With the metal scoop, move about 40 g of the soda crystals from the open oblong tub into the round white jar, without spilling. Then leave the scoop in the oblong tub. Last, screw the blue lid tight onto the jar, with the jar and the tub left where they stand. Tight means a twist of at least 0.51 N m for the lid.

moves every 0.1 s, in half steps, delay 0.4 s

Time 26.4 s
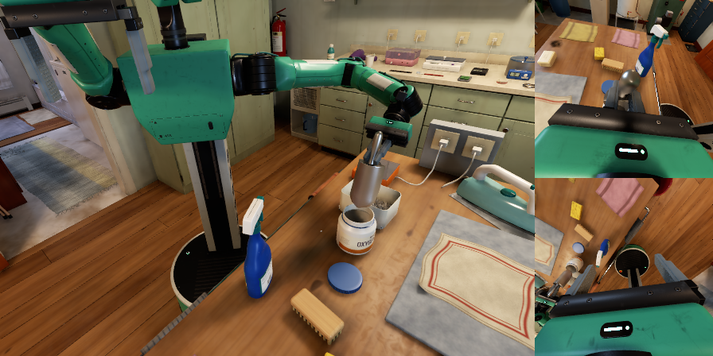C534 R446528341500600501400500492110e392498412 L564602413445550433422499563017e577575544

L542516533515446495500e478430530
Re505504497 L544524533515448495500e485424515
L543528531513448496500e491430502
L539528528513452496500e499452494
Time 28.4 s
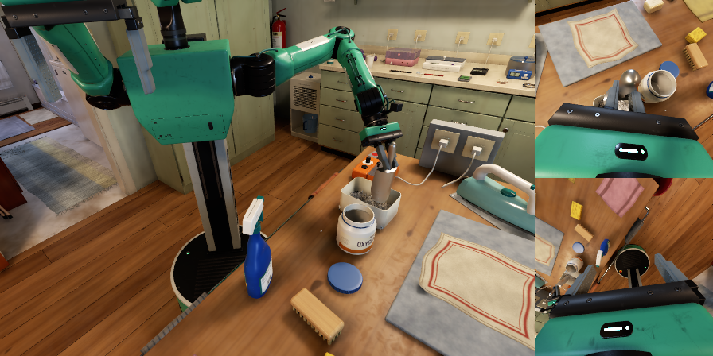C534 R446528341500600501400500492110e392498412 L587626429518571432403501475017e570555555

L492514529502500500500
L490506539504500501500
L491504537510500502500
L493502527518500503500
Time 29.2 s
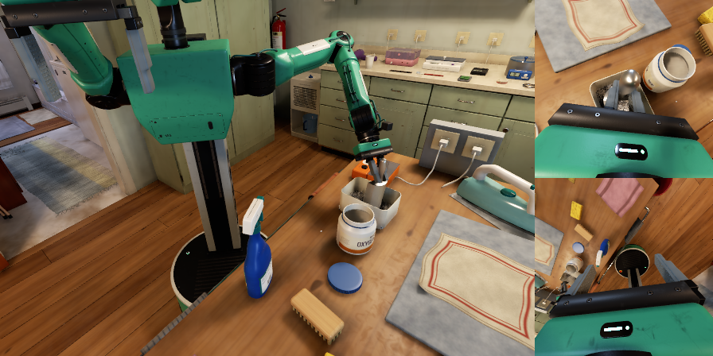C534 R446528341500600501400500492110e392498412 L585638438517575436403502476017e570555556

L504488470535498507500
L503472472529498508500
L503460474523500507500
L501452474522500504500
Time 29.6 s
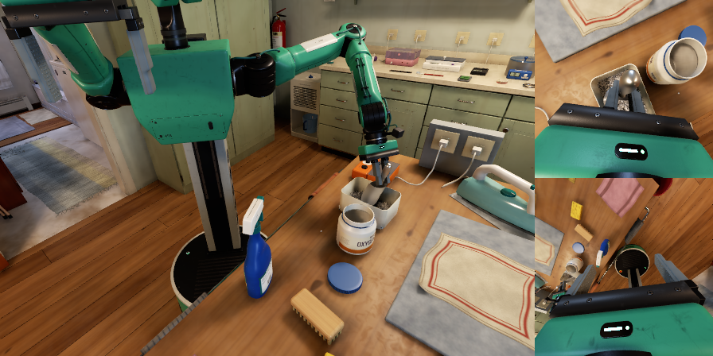C534 R447528341499600501400500492110e392498412 L586639433512591460403502476017e579550540

L501448472522500504500
L500446471524500505500
L495454473524504503500
L487468473524510501500
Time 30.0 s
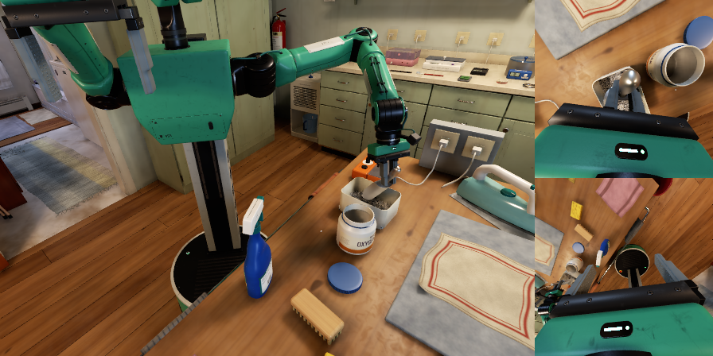C534 R446528341500600501400500492110e391498412 L587632427507598479403502476017e584552529

L477486473527520499500
L467502471529526498500
L463512472529530496500
L462514476529530496500
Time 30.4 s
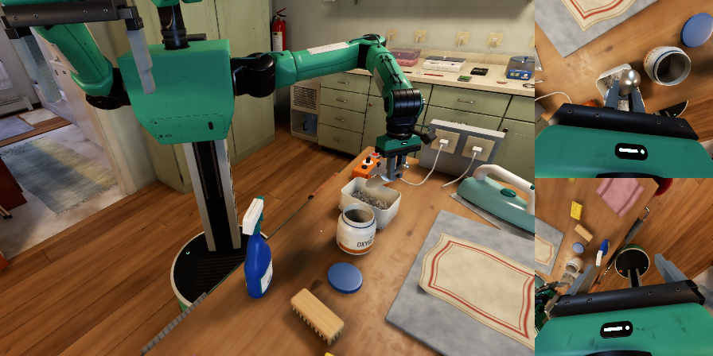C534 R447528341500600501400500492110e391498412 L586623421505600497402504480017e589557516

L461516482529530496500
L458518486529530496500
L457518490529532496500e495526420
L459518492529532496500
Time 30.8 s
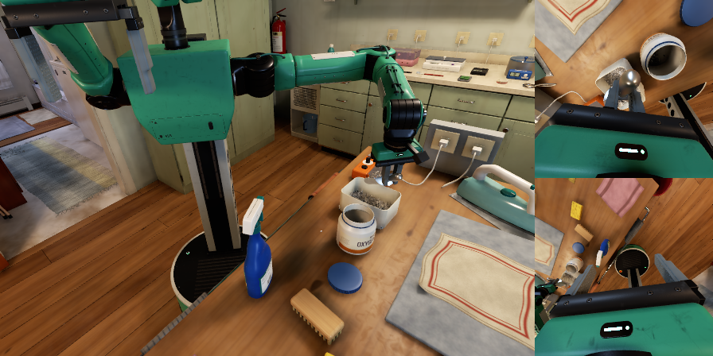C534 R447528341499600501400500492110e391497412 L579625415508598517400508503017e591563497

L458518496529530498500
L459520500529528498500
L467514502523522496500
L477508502515516497500
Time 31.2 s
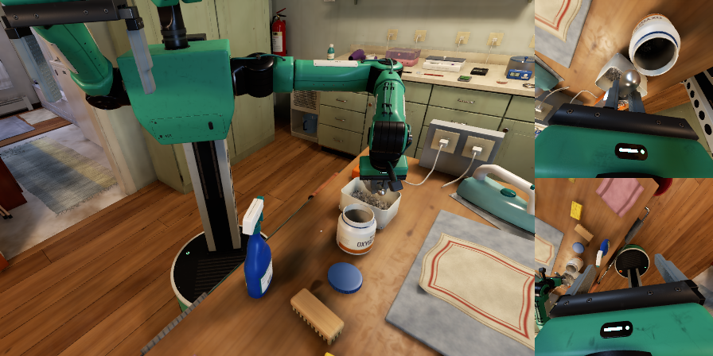C534 R446528341499600501400500492110e391497412 L571630412518592535404508528017e590569481

L487502504508508500500
hold
L498498502500500500500
hold
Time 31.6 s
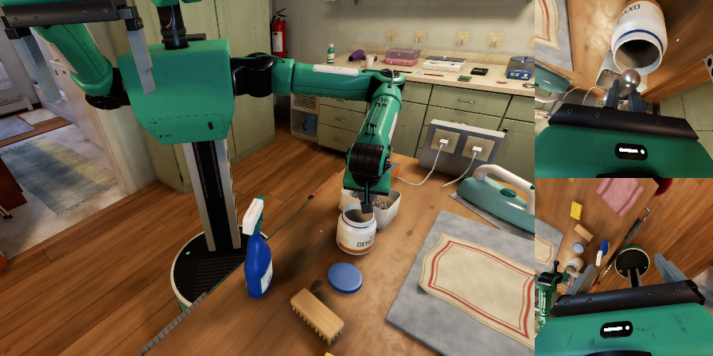C534 R446528341500600501400500492110e391497412 L564633412526585546411503545017e588573471

L498496502
hold
hold
L497496504
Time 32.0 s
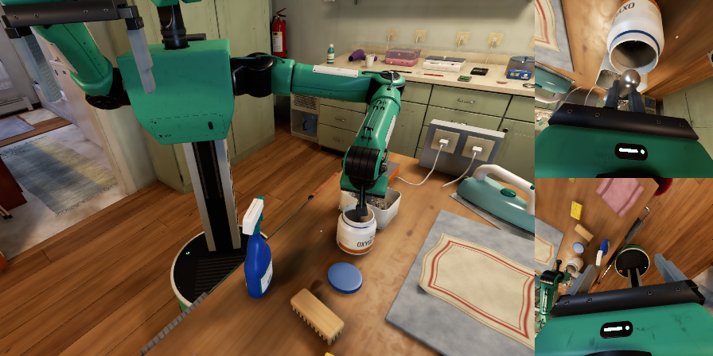C534 R447528341500600501400500492110e391497412 L564634412527584547411502546017e588574470

hold
hold
hold
hold
